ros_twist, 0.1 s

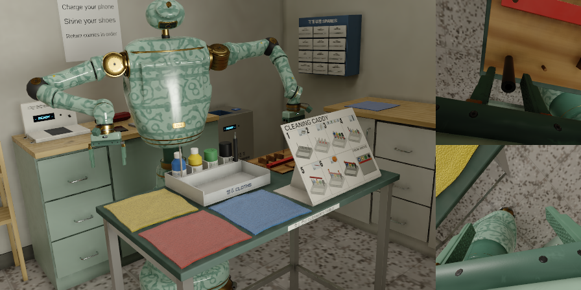R 272 -332 114, 16 -4 -99, -29 -96 0, 110. L 189 565 87, 0 1 -100, 26 -97 -1, 40. Base. Camera 1879 -486 610, -90 35 -27, 37 93 -5

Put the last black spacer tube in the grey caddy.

right_twist: {linear: {x: 0.000, y: 0.000, z: 0.000}, angular: {x: 0.00, y: 0.00, z: 0.00}}
right_gripper: {position: 0.110}
left_twist: {linear: {x: 0.000, y: 0.000, z: 0.000}, angular: {x: 0.00, y: 0.00, z: 0.00}}
left_gripper: {position: 0.000}
cmd_vel: {linear: {x: 0.000, y: 0.000}, angular: {z: 0.00}}
